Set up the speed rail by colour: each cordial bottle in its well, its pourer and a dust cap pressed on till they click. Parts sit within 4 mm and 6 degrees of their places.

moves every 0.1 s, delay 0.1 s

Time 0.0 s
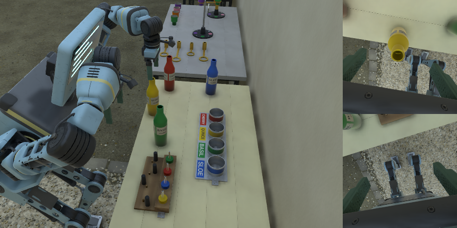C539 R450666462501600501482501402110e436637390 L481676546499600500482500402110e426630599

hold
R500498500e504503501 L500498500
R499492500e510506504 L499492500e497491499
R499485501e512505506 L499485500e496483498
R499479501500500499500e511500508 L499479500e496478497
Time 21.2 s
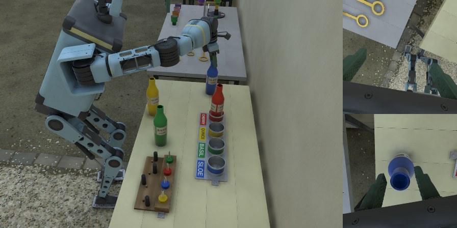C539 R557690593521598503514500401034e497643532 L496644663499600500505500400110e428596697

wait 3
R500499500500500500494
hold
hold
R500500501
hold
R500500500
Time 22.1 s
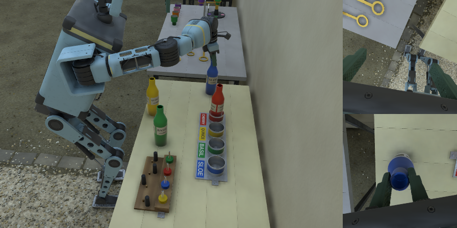C539 R557689593521598503514500401028e497643532 L496644663499600500505500400110e428596697

hold
hold
R500487500
R498475498
R486475489500502500500
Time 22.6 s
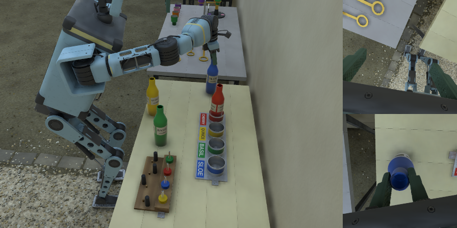C539 R557684593521598503514500401028e497640532 L496644663499600500505500400110e428596697

R475482477500504500500
R469487467501504500500e503487446
R467490461501504501500e500489445
R468492458500504501500e496490448
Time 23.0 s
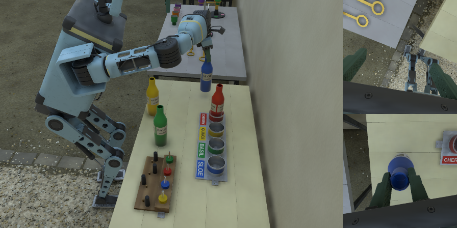C539 R546678582522598503509501400028e498636517 L496644663499600500505500400110e428596697

R472492456500504501500e493495449
R476493453500504501500e490497450
R480494451500504501500
R484495450500504500500
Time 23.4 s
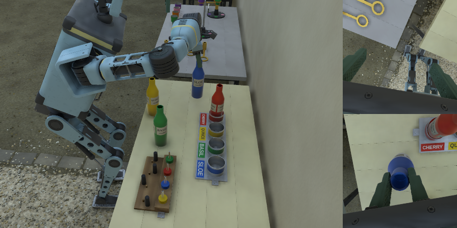C539 R534674560522598501502501400028e493633489 L496644663499600500505500400110e428596697

R488496448499504501500
R492495447499505501500
R497495448500505500500
R501496448500504500500e477504463
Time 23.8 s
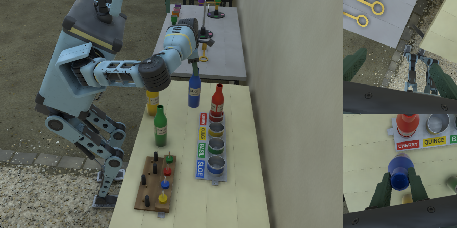C539 R530673540521598500496500400028e487634474 L496644663499600500505500400110e428596697

R504497448500504501500e477504467
R507497448500504500500e477503471
R510497448500504500500
R512498449500504500500
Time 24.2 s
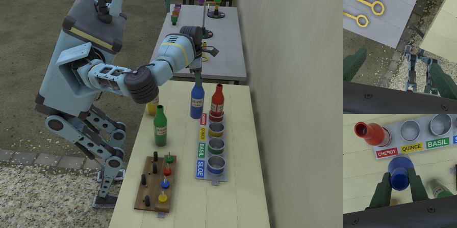C539 R532671516521598499490501400028e476636459 L496644663499600500505500400110e428596697

R514499450499504500500
R515499450499504500500
R515499450500504500500
R515500450500504500500
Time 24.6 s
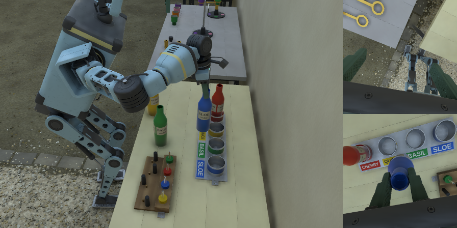C539 R539671491521598497484501401028e467640450 L496644663499600500505500400110e428596697

R515501450500504500500e490502492
R515501450500504499500e493501494
R513501450499504499500e493500495
R509503453499504500500
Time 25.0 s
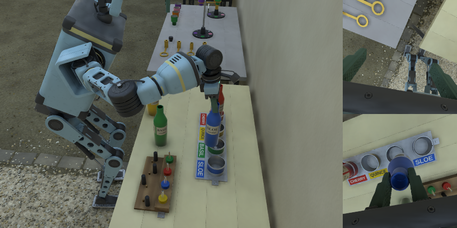C539 R545672468521598496478501402028e464641447 L496644663499600500505500400110e428596697

R506503457500505500500
R503502467500505500500
R501502478499504500500
R500501489
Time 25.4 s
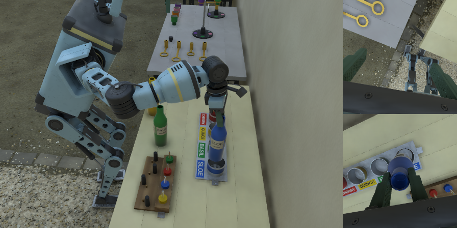C539 R546673454520598495472501404028e463641446 L496644663499600500505500400110e428596697

hold
hold
hold
R502505499
R503512498
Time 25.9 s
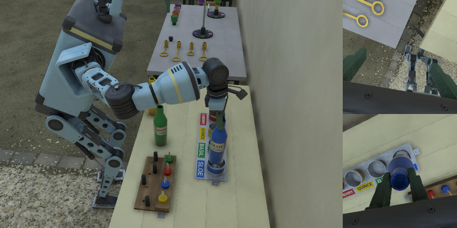C539 R546673452520598494471500404028e462642446 L496644663499600500505500400110e428596697

R502521499
R500526500
R499524500
R500520500
